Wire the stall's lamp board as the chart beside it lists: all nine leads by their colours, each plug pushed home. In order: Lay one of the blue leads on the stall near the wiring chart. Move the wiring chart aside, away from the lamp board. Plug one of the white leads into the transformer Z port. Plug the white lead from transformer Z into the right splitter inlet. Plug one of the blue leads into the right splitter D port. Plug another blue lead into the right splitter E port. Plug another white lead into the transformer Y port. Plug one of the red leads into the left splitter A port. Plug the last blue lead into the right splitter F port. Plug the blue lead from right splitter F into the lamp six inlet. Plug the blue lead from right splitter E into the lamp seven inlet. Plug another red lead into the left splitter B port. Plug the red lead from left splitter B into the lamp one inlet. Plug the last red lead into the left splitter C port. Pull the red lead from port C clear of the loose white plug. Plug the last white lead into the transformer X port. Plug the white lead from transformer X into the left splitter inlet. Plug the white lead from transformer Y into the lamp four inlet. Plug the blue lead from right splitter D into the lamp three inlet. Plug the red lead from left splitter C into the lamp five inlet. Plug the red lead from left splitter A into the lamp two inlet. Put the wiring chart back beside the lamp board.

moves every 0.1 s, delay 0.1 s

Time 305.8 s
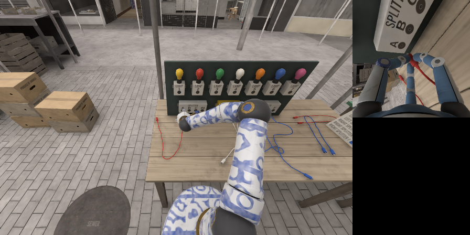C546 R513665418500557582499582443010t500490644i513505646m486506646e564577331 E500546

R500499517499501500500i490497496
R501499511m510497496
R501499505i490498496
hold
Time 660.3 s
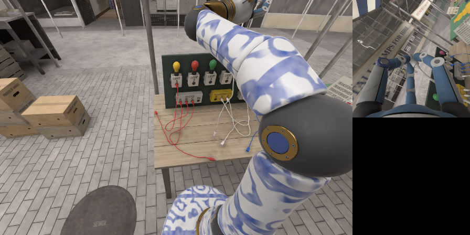C546 R565508386581482556514598510011t500489644i513505646m485506646e539533275 E500546

B517450526
B516456523
B514462520
B511468517
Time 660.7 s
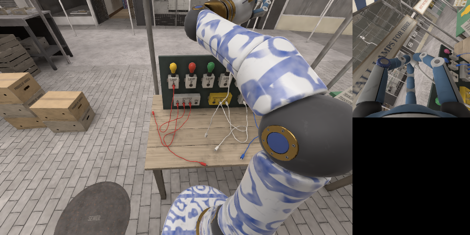C546 R565508386581482556514598510011t500489644i513505646m485506646e539533275 E500546

B508475513
B506482509
B504489506
hold
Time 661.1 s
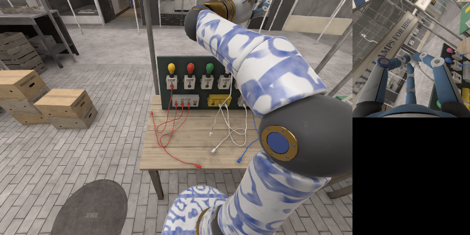C546 R565508386581482556514598510011t500489644i513505646m485506646e539533275 E500546

hold
hold
hold
hold
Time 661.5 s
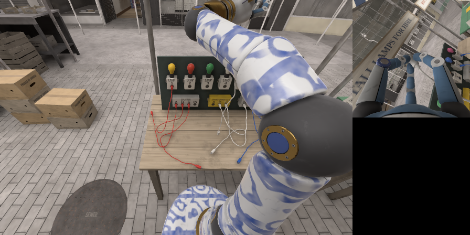C546 R565508386581482556514598510011t500489644i513505646m485506646e540533275 E500546

hold
hold
hold
hold
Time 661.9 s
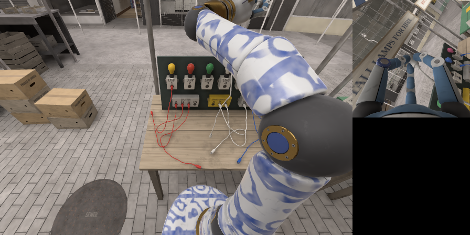C546 R565508386581482556514598510011t500489644i513505646m485506646e540533275 E500546

hold
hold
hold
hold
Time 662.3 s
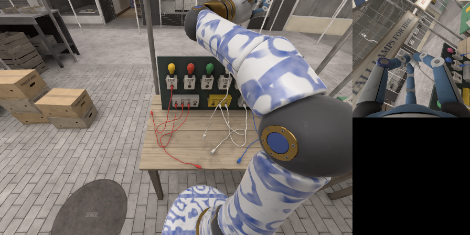C546 R565508386581482556514598510011t500489644i513505646m485506646e540533275 E500546

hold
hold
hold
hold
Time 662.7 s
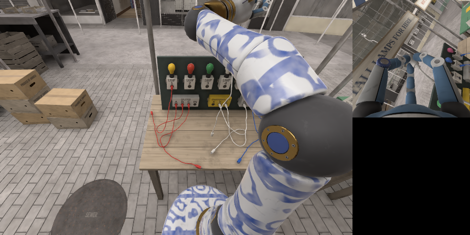C546 R565508386581482556514598510011t500489644i513505646m485506646e540533275 E500546

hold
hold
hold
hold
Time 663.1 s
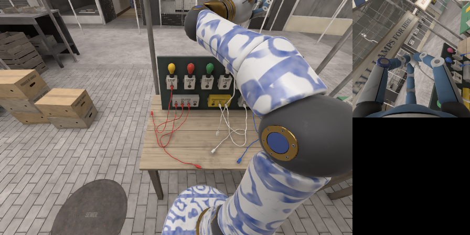C546 R565508386581482556514598510011t500489644i513505646m485506646e540533275 E500546

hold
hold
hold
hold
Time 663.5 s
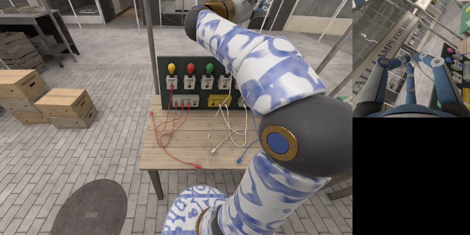C546 R565508386581482556514598510011t500489644i513505646m485506646e540533275 E500546

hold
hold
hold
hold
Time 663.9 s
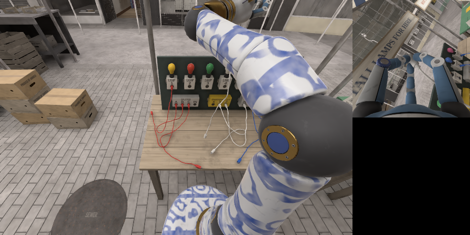C546 R565508386581482556514598510011t500489644i513505646m485506646e540533275 E500546

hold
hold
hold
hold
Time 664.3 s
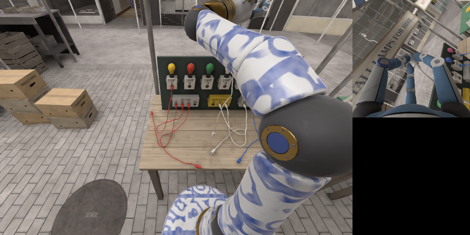C546 R565508386581482556514598510011t500489644i513505646m485506646e540533275 E500546

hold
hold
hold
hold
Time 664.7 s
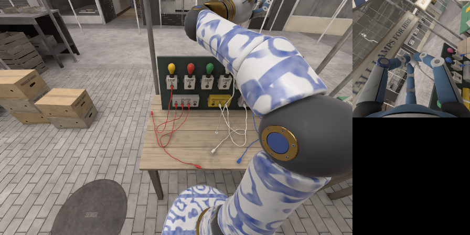C546 R565508386581482556514598510011t500489644i513505646m485506646e540533275 E500546

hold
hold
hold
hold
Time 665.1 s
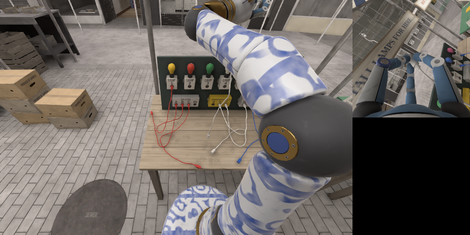C546 R565508386581482556514598510011t500489644i513505646m485506646e540533275 E500546

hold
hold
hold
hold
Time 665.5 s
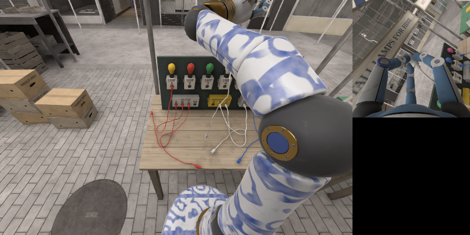C546 R565508386581482556514598510011t500489644i513505646m485506646e540533275 E500546

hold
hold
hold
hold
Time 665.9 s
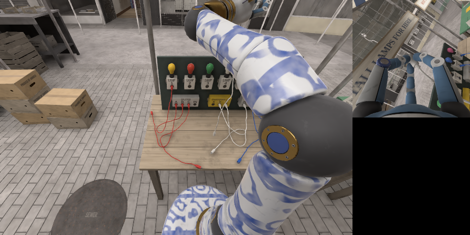C546 R565508386581482556514598510011t500489644i513505646m485506646e540533275 E500546

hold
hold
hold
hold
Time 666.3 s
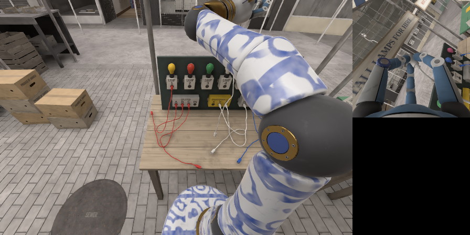C546 R565508386581482556514598510011t500489644i513505646m485506646e540533275 E500546

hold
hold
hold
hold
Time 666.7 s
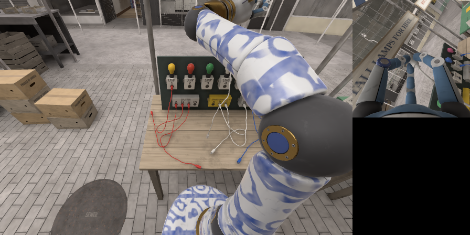C546 R565508386581482556514598510011t500489644i513505646m485506646e540533275 E500546

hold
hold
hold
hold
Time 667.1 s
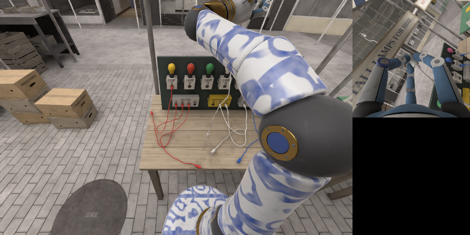C546 R565508386581482556514598510011t500489644i513505646m485506646e540533275 E500546

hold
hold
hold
R500499503500499500500
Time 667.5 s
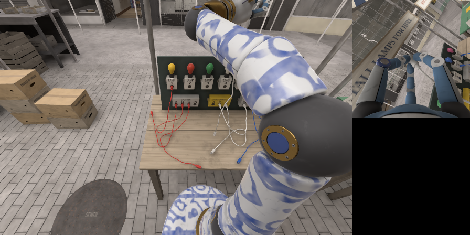C546 R565508386581482556514598510011t500489644i513505646m485506646e540533275 E500546

R501499509500496500500
R502499518500491500500
R502498527500487501500
R501497534500483501500
